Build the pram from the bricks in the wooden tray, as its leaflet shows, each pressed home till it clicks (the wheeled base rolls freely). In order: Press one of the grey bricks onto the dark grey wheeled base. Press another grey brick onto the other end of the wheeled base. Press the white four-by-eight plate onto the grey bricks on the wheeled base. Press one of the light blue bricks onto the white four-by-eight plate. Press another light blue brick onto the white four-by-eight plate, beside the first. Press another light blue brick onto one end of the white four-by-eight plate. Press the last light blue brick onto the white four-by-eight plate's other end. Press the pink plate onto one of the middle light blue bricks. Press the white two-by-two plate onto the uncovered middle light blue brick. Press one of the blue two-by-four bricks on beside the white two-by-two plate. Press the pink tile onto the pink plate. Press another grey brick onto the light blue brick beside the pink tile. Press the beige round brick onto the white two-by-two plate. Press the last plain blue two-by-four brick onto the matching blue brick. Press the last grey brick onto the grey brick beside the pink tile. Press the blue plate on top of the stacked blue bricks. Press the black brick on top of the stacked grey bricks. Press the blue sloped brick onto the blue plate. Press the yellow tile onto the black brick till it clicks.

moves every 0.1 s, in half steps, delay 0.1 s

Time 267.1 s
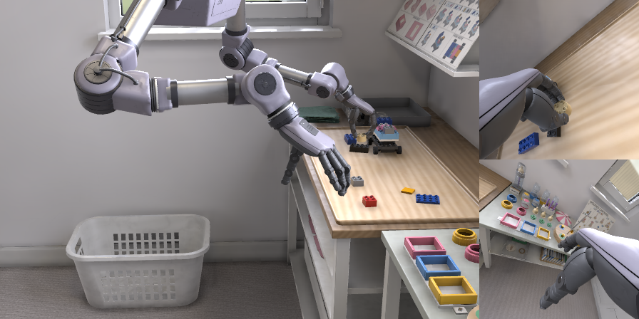C519 R536617550500600500595500469096t515488623i526605624m505606625r484606622l460602603e431569563 L602656760500600501400500495024t514473624i522434625m505435625r489460559l473462554e499590773

L553448554499502502500i498521493
L561466560497502501500r500499499l500499499
L564478564498502499500r500498499
L561492560500502500500t506462482i498522491m500518491l500499499
L553504554
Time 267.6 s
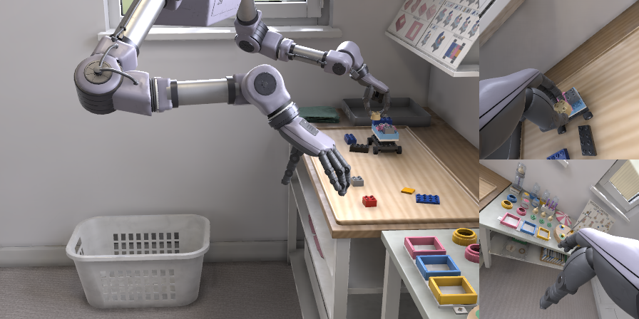C519 R536617550500600500595500469096t515488623i526605624m505606625r484606622l460602603e431569563 L617644775500600499400500497023t514473624i522434625m505435625r488458556l472461551e513580785

L536516536501502498500
L520522522
L506516505
L502506501
hold
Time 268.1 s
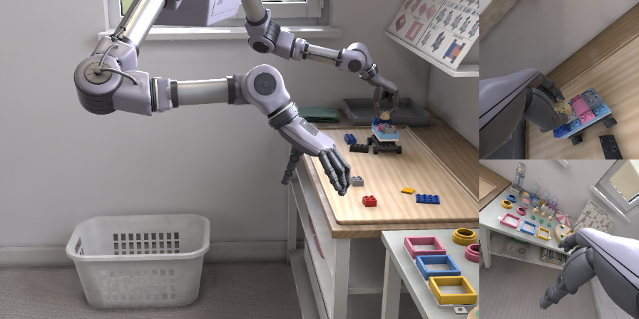C519 R536617550500600500595500469096t515488623i526605624m505606625r484606622l460602603e431569563 L626647783500600499400500499023t514473624i522434625m505435625r488457556l472460551e522580782

hold
hold
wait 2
L498504499498496499500
L496508500496492498500
L497514501
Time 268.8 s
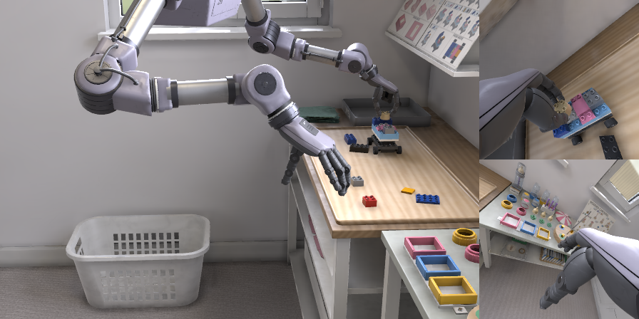C519 R536617550500600500595500469096t515488623i526605624m505606625r484606622l460602603e431569563 L626647783501600499400501498023t514473624i522434625m505435625r488457556l472460551e521580782

L500516500
L500512500
L499508502
L500506504500498500500
L501506503
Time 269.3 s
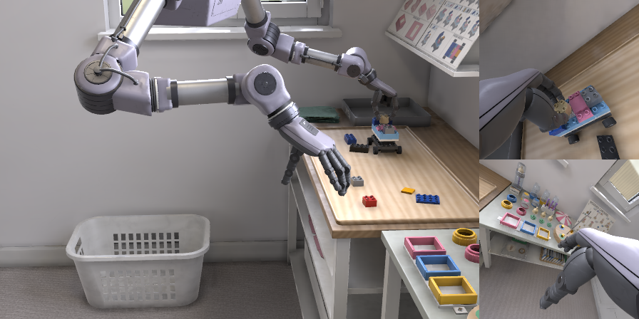C519 R536617550500600500595500469096t515488623i526605624m505606625r484606622l460602603e431569563 L625650783501600498400501495023t514473624i522434625m505435625r488457556l472460551e521582780

L501506503500500500500
L501508503
L501506503
L500506500
L496512498
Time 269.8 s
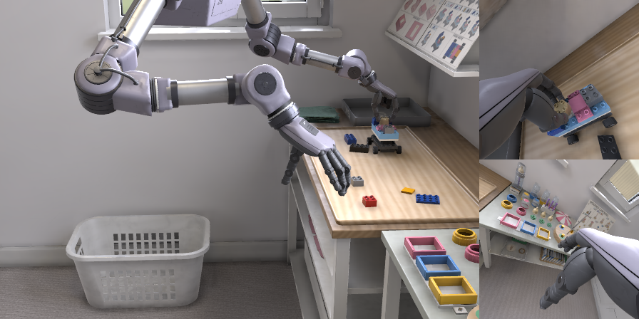C519 R536617550500600500595500469096t515488623i526605624m505606625r484606622l460602603e431569563 L626652784501600498400501495023t514473624i522434625m505435625r488457556l472460551e522582779

L493518496499500502500
L489524495
L487528495
L486524497500500504500
L487522498t505461483i498521493m500517493
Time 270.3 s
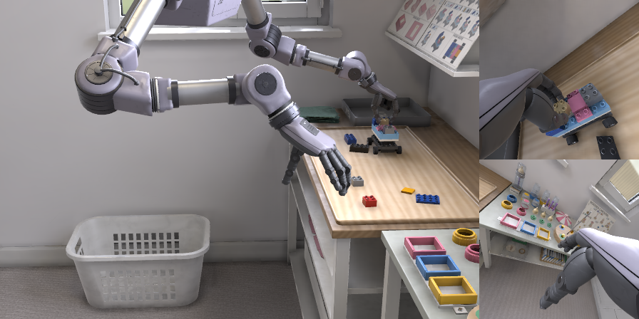C519 R536617551500600500595500469096t515488623i526605624m505606625r484606622l460602603e431569564 L626653784502600498400502495023t514473624i522435625m505435624r488457556l472460551e522583778

L493512501499498502500
L498500504500498500500
L500500504
L499500502
L500500500
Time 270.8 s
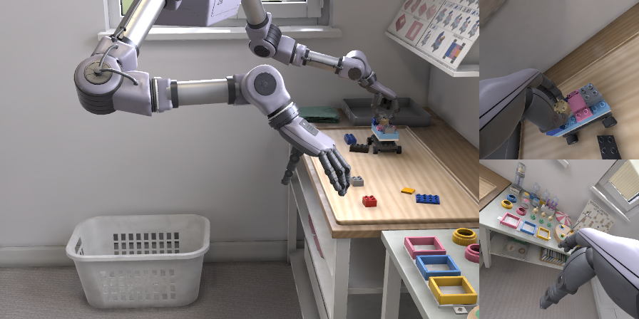C519 R536617550500600500595500469096t515488623i526605624m505606625r484606622l460602603e431569563 L626653784501600498400501494023t514473624i522434625m505435625r488457556l472460551e522583778

hold
Lt504470489i499516494m500514494
Lt501489497i500506498m500505498
Lt500500499i500499500m500499500
Lt500500499
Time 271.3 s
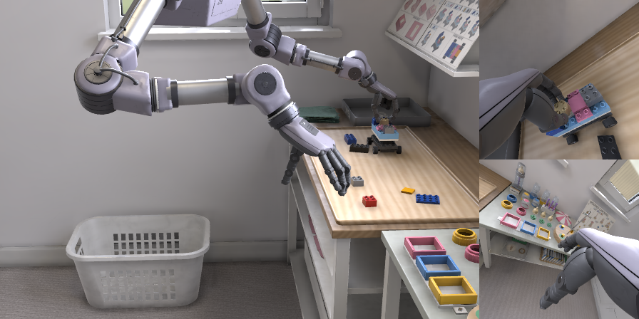C519 R536617550500600500595500469096t515488623i526605624m505606625r484606622l460602603e431569563 L626653784501600498400501494025t514474624i522434625m505434625r488457556l472460551e522583778

Lt500500499i500499500m500499500
Lt500500501i500499500m500499500
Lt500502500i500497500m500497500
Lt501506501i501493500m500493500r500501503l500501502
Lt501508500i501492500m500489500r500502506l501502505
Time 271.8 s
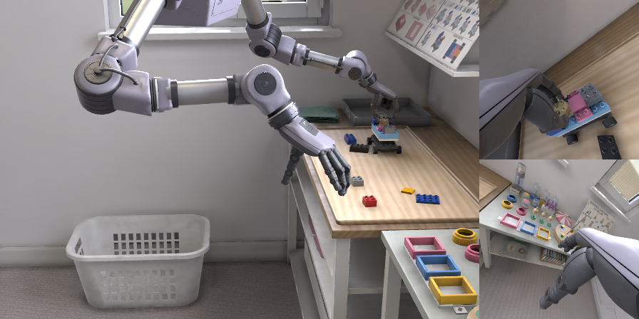C519 R536617550500600500595500469096t515488623i526605624m505606625r484606622l460602603e431569563 L626653784501600498400501494031t514476624i522430626m505431625r488457556l472460551e522583778

Lt501509501i501491500m500489501r500503507l501502507
Lt500510500i501491500m500489500r500502506l500501505
Lt500510500i501490500m500490500r500501504l500500504
Lt500511500i501489500m500489500r500500503
Lt500509500i501491500m500491500
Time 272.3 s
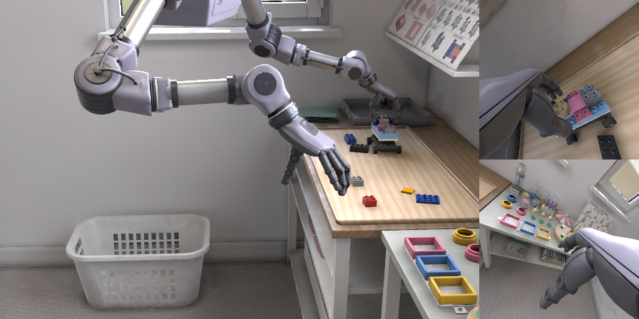C519 R536617550500600500595500469096t515488623i526605624m505606625r484606622l460602603e431569563 L626653784501600498400501494061t515491624i524415626m505414625r489460565l473462559e522583778

Lm500496500
Lm500499500
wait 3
L500498500
L500494500
L497478501500496500500
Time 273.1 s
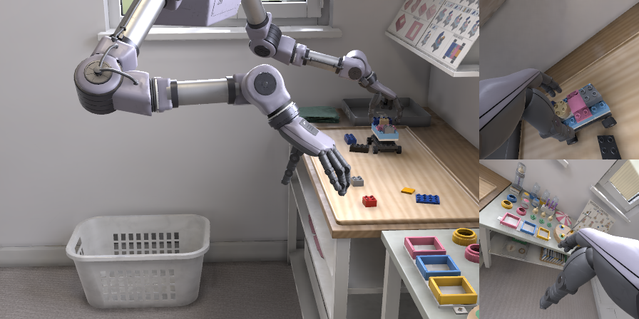C519 R536617550500600500595500469096t515488623i526605624m505606625r484606622l460602603e431569563 L626653784501600498400501494075t515498624i525408626m505408625r489460566l473462559e522583778

L494464504500492500500
L488464510500480500500
L482474513500468500500
L479486514500464500500
L478494516500464500500
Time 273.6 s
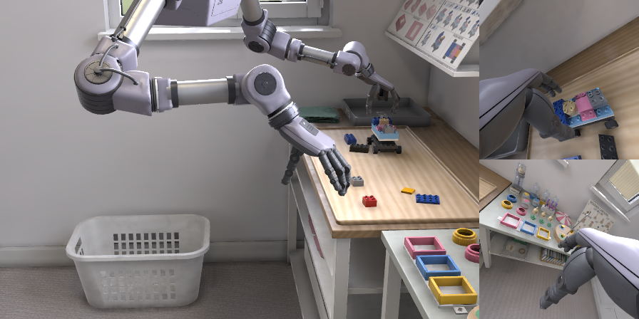C519 R536617550500600500595500469096t515488623i526605624m505606625r484606622l460602603e431569563 L622645786501600498403501477075t515498624i525408626m505408625r489460566l473462559e518580783

L480498517500464500500
L479500514502466501500
L479502514502464501500
L479504514500464500500
L479506514499464502500
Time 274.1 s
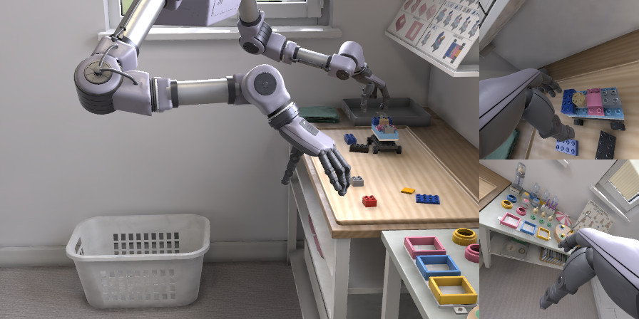C519 R536617550500600500595500469096t515488623i526605624m505606625r484606622l460602603e431569563 L617645791502600499416501446075t515498624i525408626m505408625r489460566l473462559e514581783

L479508514501464503500
L479508514502464501500
L479510514500464500500
L478512516500464500500
L481512515502466501500
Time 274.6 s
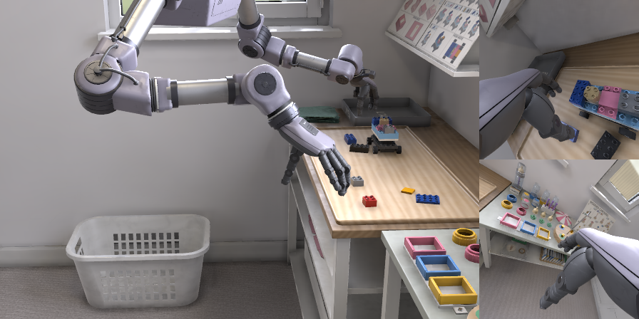C519 R536617550500600500595500469096t515488623i526605624m505606625r484606622l460602603e431569563 L611647795501600499439500421075t515498624i525408626m505408625r489460566l473462559e514584780

L479514514501464503500
L479518514499464502500
L479518514500464500500
L479522514502464501500
L479526514501464503500
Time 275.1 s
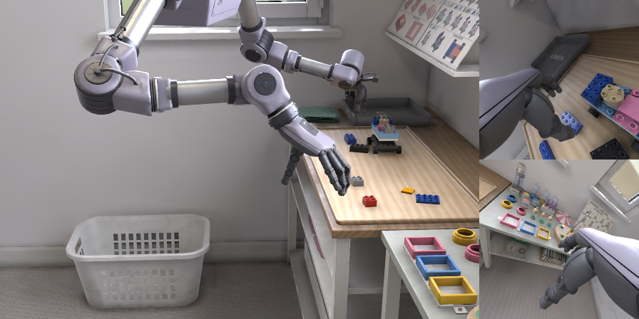C519 R536617550500600500595500469096t515488623i526605624m505606625r484606622l460602603e431569563 L606651799501600500469500405075t515498624i525408626m505408625r489460566l473462559e516587776

L480530517499464502500
L480538517500464500500
L482544513502468501500
L487546509502478501500
L493538505500488500500
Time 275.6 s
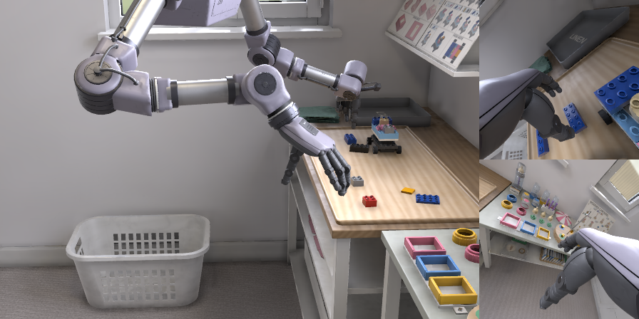C519 R536617550500600500595500469096t515488623i526605624m505606625r484606622l460602603e431569563 L600662803500600500500500400075t515498624i525408626m505408625r489460566l473462559e521590769

L497522501
L498508499500498500500
hold
hold
hold
hold
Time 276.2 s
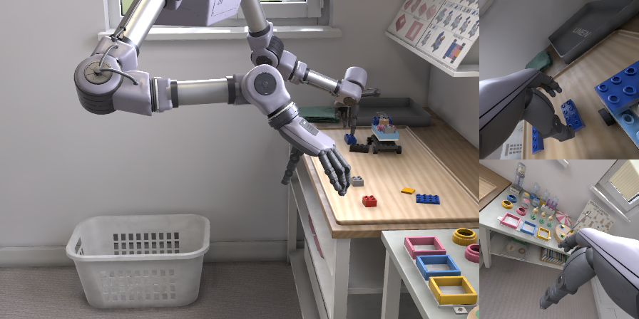C519 R536617550500600500595500469096t515488623i526605624m505606625r484606622l460602603e431569563 L600666803500600500504500400075t515498624i525408626m505408625r489460566l473462559e523591765

hold
L502510496
L505522491
L503534490
L500540496
L498534499
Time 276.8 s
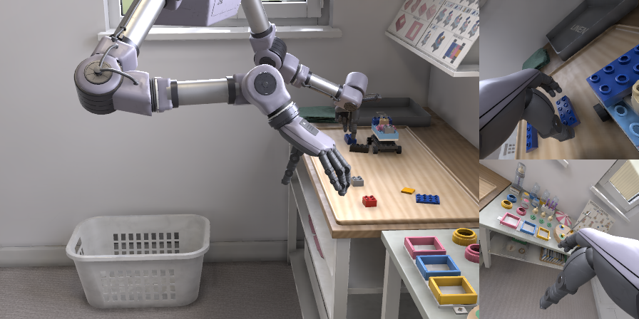C519 R536617550500600500595500469096t515488623i526605624m505606625r484606622l460602603e431569563 L600671802500600500504500400075t515498624i525408626m505408625r489460566l473462559e526592762

L501522498
L500512500
L500504500
hold
hold
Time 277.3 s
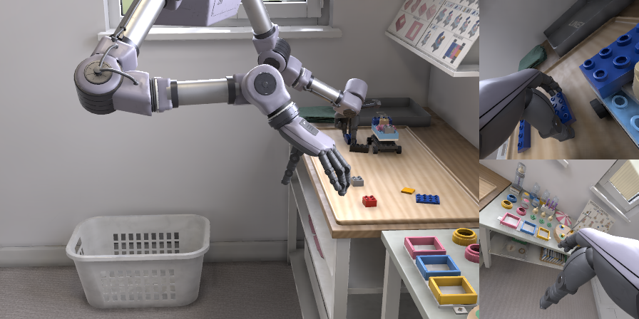C519 R536617550500600500595500469096t515488623i526605624m505606625r484606622l460602603e431569563 L600675801500600500504500400075t515498624i525408626m505408625r489460566l473462559e528592759

Lt500497500i500501500m500502500
Lt500494500i500504500m500505500
Lm500505500
Lt500494500i500504500m500505500
Lt500495500i500504500m500505500
Lt500495500i500504500m500505500
Lt501500500i500504500m500500499
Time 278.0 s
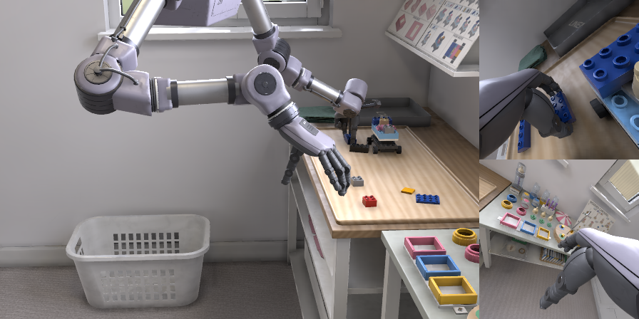C519 R536617550500600500595500469096t515488623i526605624m505606625r484606622l460602603e431569563 L600675801500600500504500400062t515491624i524414626m505414625r489460566l473462559e528592759

Lt500499500i500499500m500501500
Lt501482499i500506500m500508499r500500499l500500499
Lt502466494i499515499m500516497r500500497l500500497
L500496500t503456488i498522497m500522495
L502476501500502500500r500500497
L504454500500506500500t504458488i498524497m500524494r500500497l500500498
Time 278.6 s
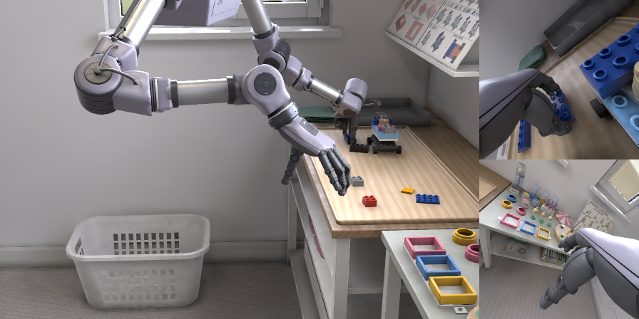C519 R536617550500600500595500469096t515488623i526605624m505606625r484606622l460602603e431569563 L600675801500600500504500400057t514488624i524415626m505415625r489460563l473462557e528592759

L510434498500516500500l500500498
L514424494499526502500r500500497l500500498
L517432493499534502500t506457487i498523496r500499497l500499498
L522444493500538500500
L521458490500538500500r500499498l500499498
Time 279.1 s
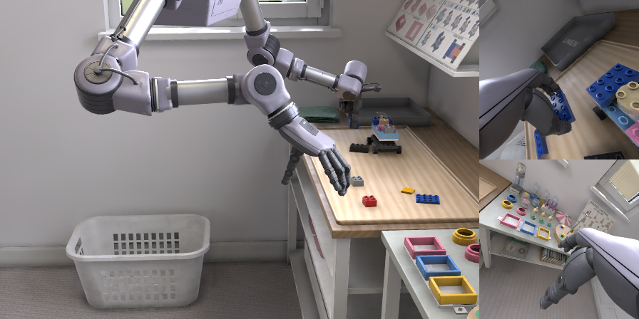C519 R536617550500600500595500469096t515488623i526605624m505606625r484606622l460602603e431569563 L603658801500600500486500401057t513488625i524416626m505416625r489460559l473462554e520590769

L521464490500538500500
L520472492500536500500
L522474493498536499500r500499499l500499499
L522478493498536499500
L522480493500536500500
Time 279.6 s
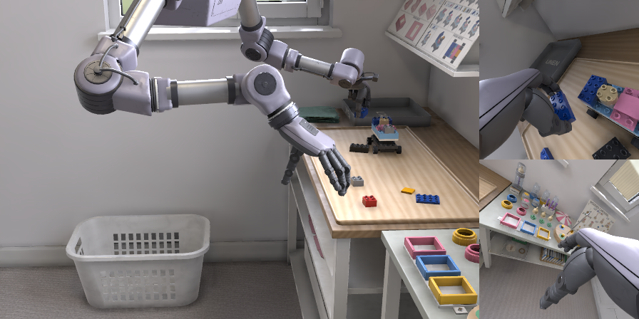C519 R536617550500600500595500469096t515488623i526605624m505606625r484606622l460602603e431569563 L609649798500600500453500412057t514488625i524416626m505416625r488459557l472461552e516585778

L521484490500536500500
L521484490498536499500
L522488493498536499500
L521488495500536500500
L520490492500536500500
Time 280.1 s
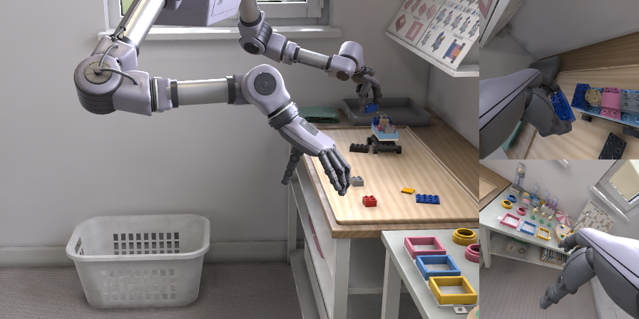C519 R536617550500600500595500469096t515488623i526605624m505606625r484606622l460602603e431569563 L615645796500600500426500433057t514488625i524416626m505416625r488458556l472460551e515581783

L521492490500538500500
L521494490500536500500
L522496493498536499500
L522498493498536499500
L522500493500536500500
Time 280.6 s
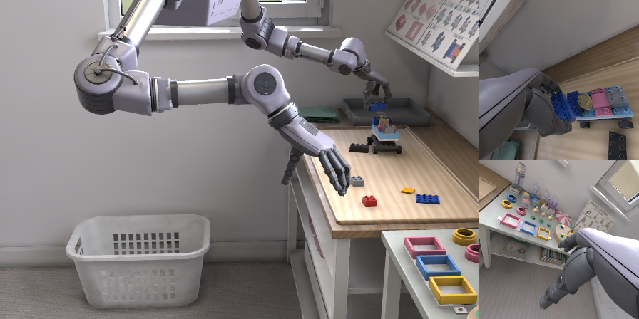C519 R536617550500600500595500469096t515488623i526605624m505606625r484606622l460602603e431569563 L620643794500600500408500462057t514488625i524416626m505416625r488458556l472460551e517577787

L520504492500536500500
L520508492500536500500
L517516493500530500500t507457487r500499499
L514520494498524499500
L506514496498514499500
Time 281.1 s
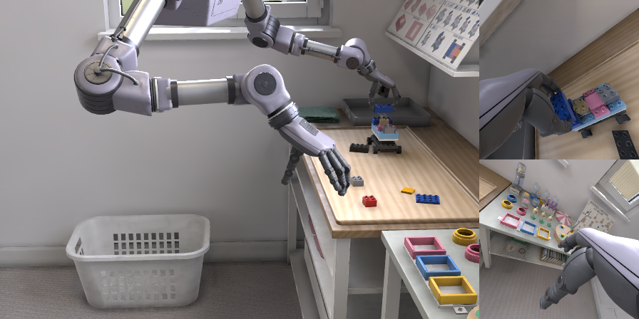C519 R536617550500600500595500469096t515488623i526605624m505606625r484606622l460602603e431569563 L625645792500600500400500493057t514488625i524416626m505416625r488458556l472460551e522577786

hold
hold
hold
L502500501t503457487
hold
L500500500
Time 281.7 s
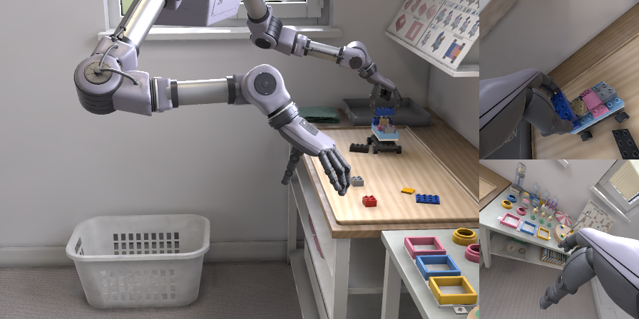C519 R536617550500600500595500469096t515488623i526605624m505606625r484606622l460602603e431569563 L626647791500600500400500499057t516488625i524416625m505416625r488457555l472460551e524577785

hold
hold
hold
L496504507500502500500
L493508514500504500500
L494512512
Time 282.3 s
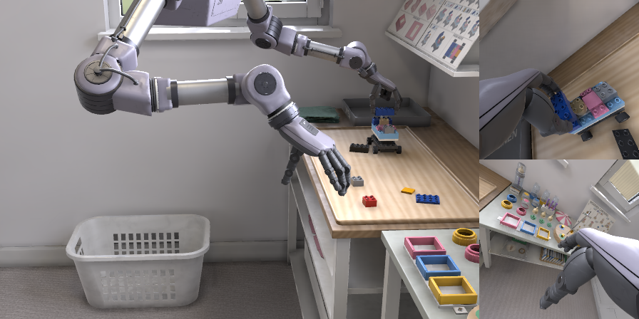C519 R536617550500600500595500469096t515488623i526605624m505606625r484606622l460602603e431569563 L626647792500600500400500500057t515488625i524416625m505416625r488457555l472460551e523577785

L498512504
L499508497
L500502500
hold
hold
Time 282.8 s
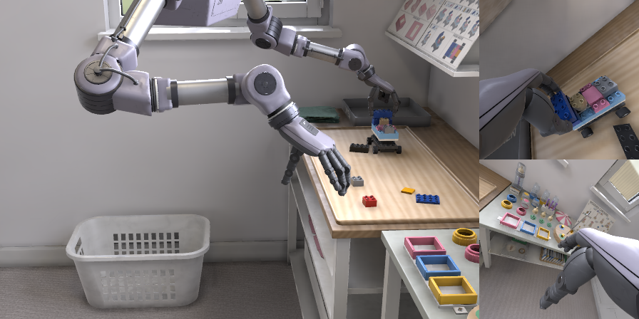C519 R536617550500600500595500469096t515488623i526605624m505606625r484606622l460602603e431569563 L625649793500600500400500501057t515488625i524416625m505416625r488457555l472460551e524577785

L500502500502500501500t503457487
L500504500
L501504498
L499502497
L499502497
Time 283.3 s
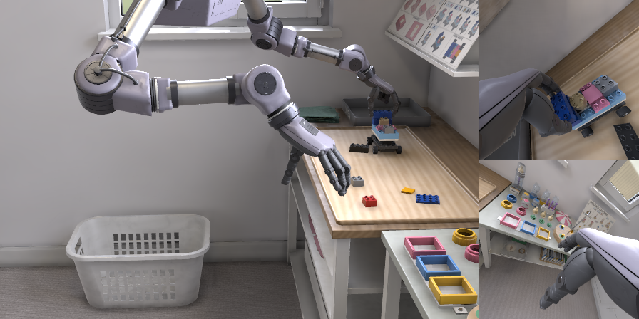C519 R536617550500600500595500469096t515488623i526605624m505606625r484606622l460602603e431569563 L625650793500600500400500501057t514488624i524416625m505416625r488457555l472460551e524578784

L499504497
L501504498
L501506498
L496512498
L493518496t505456487i499521497
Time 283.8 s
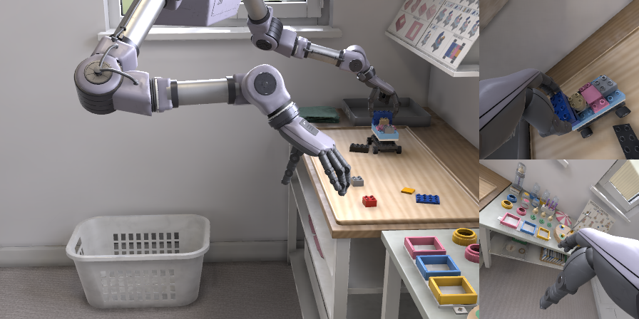C519 R536617550500600500595500469096t515488623i526605624m505606625r484606622l460602603e431569563 L625650793500600500400500501057t514489624i524417625m505416625r488457555l472460551e524578783

L489524495501500503500
L488530494
hold
L487530495
hold
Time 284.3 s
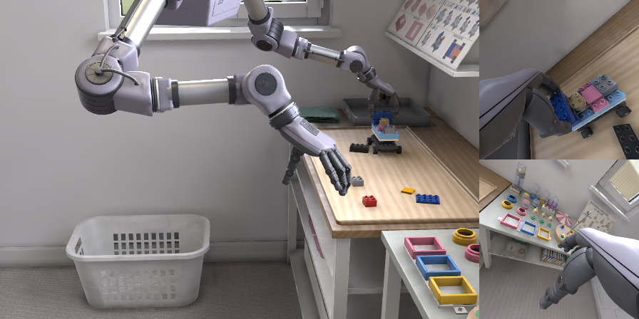C519 R537617551500600500595500469096t515488623i526605624m505606625r484606622l460602603e431569564 L626651792500600501400500501057t513489624i524417625m505417625r488457555l472460551e524579783

hold
L491518500
L495508502497500501500
L497506501
L498506499500500500500
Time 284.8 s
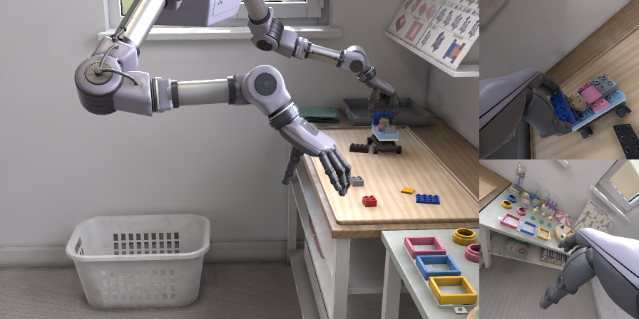C519 R536617550500600500595500469096t515488623i526605624m505606625r484606622l460602603e431569563 L626651792499600501400499501057t513489624i524417625m505417625r488457555l472460551e524578783

hold
hold
hold
hold
L498500499
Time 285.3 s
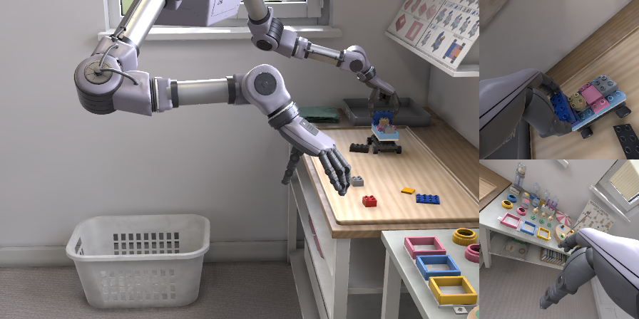C519 R536617550500600500595500469096t515488623i526605624m505606625r484606622l460602603e431569563 L626651793500600501400500501057t513489624i524417625m505417625r488457555l472460551e524578783

L498494499
L499492502502498496500
L501492503504494496500
L502496501
hold
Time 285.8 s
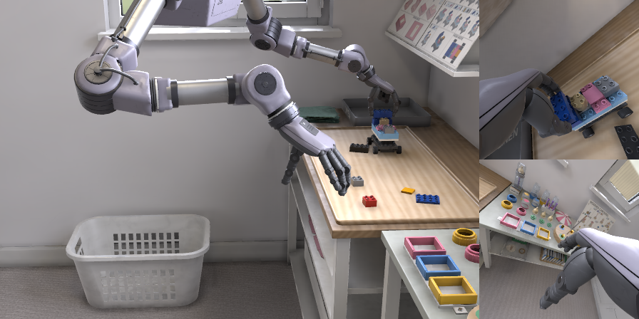C519 R536617550500600500595500469096t515488623i526605624m505606625r484606622l460602603e431569563 L625649793501600502400501499057t513489624i524417625m505417625r488457555l472460551e523578784

hold
hold
hold
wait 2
L500502500498500499500
L498504499496500500500
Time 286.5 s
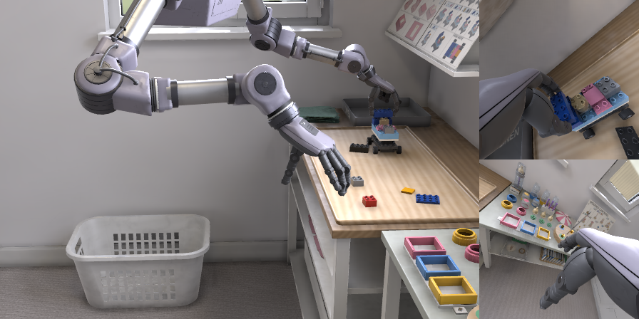C519 R536617550500600500595500469096t515488623i526605624m505606625r484606622l460602603e431569563 L626649793501600502400501499057t513489624i524417625m505417625r488457555l472460551e523578784

hold
hold
hold
L501502498499500502500
L501506498
hold
